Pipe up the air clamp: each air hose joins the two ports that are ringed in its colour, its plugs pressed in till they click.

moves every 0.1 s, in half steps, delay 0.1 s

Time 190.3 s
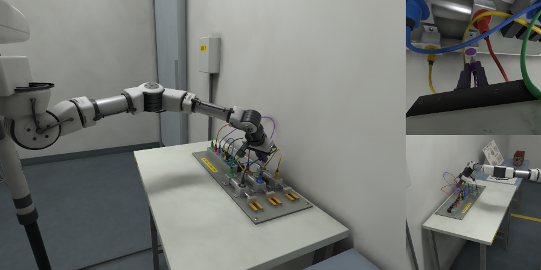C519 R568593463539581543426500567012e458530454

R500504500
hold
hold
hold
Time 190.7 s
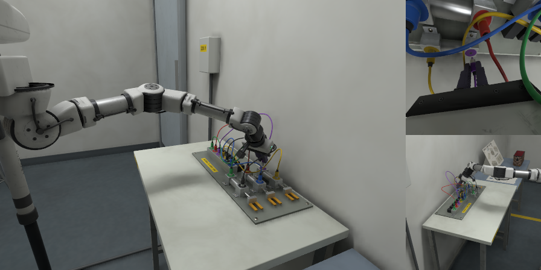C519 R569594463540581544426500567012e458531454

hold
hold
hold
hold
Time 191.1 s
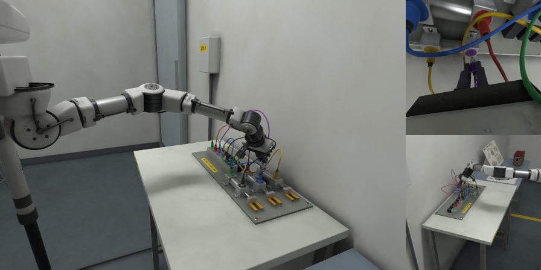C519 R569594463540581544426500567012e458531454

hold
hold
hold
hold
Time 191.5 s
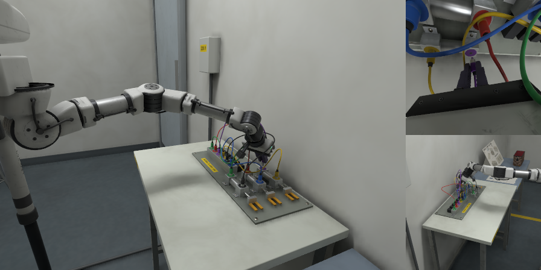C519 R569594463540581544426500567012e458531454

hold
hold
hold
hold
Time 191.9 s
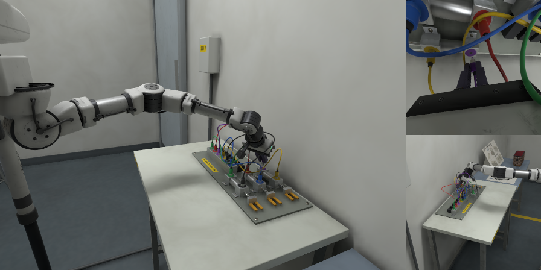C519 R568594463540581544426500567012e458531454

hold
hold
R500504500
R499510498
R501516497
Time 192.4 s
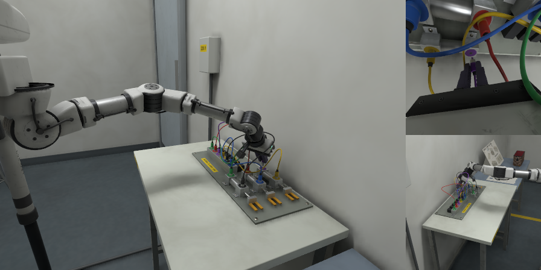C519 R568594463540581544426500567012e458531454

R501520497
R502520499
R500520500
R500524500
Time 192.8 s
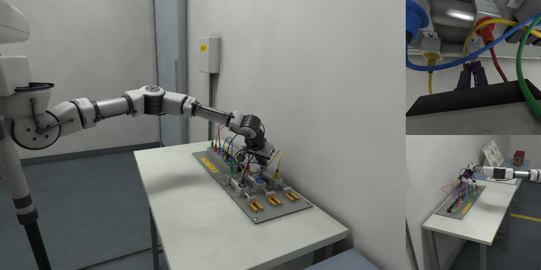C519 R569598463540581544426500567012e458533454

R500532500e507510496
R500534500
R500532500
R500518500
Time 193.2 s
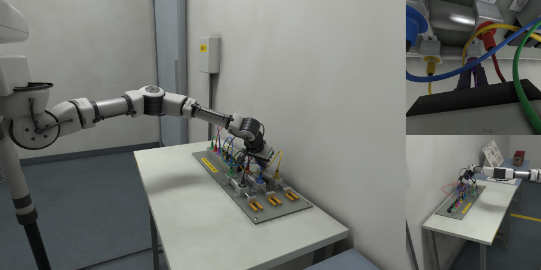C519 R569599463541580545426500567012e459534454

R500508500
R500502500
R500498500
R500496500
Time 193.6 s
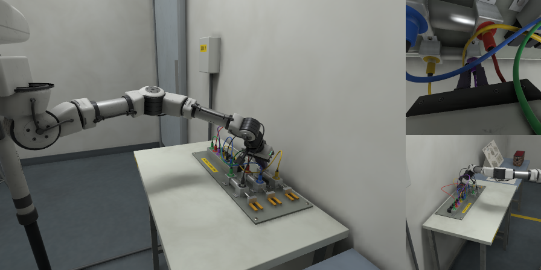C519 R569599463540580544426500567012e459533454

hold
hold
R500496500500500500516
hold
hold
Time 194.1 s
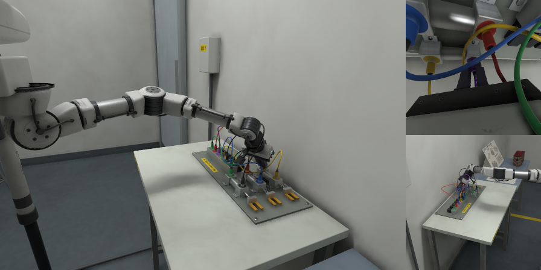C519 R569599463540581543426500567012e459533454

hold
hold
hold
R499498498500504500500
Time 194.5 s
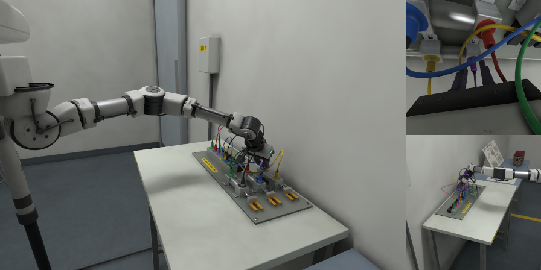C519 R569599463540581543426500567028e459533454

R498490497500508500500
R493476493500518500500
R490464488500532500500
R487460487500544500500e456472538
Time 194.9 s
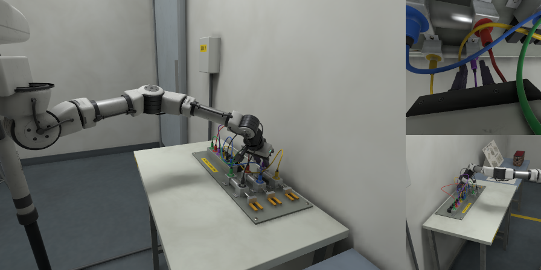C519 R568597462542581541430500572028e457532456

R484462486498550501500e450476540
R476464485500552500500e442480542
R465466482499548498500e437484543
R453462478499540498500e435478540
